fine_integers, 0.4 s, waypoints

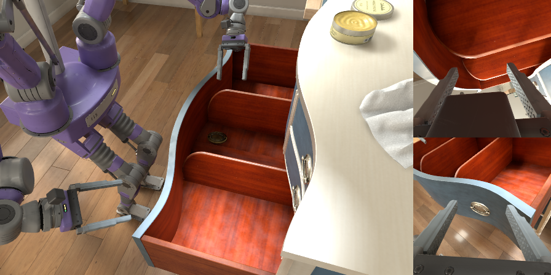R 351 -429 236, 63 64 -44, 58 -76 -29, 80. L 487 115 222, 11 -75 -66, 98 -3 20, 80. Camera 685 -707 881, -23 61 -76, 95 30 -5
35110,-42901,23551,-22118,-5266,-11947,8000,48681,11516,22212,17637,15667,-5887,8000

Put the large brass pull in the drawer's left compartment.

35108,-42913,23552,-22115,-5265,-11949,8000,48136,7481,21565,19960,17391,-3874,8000
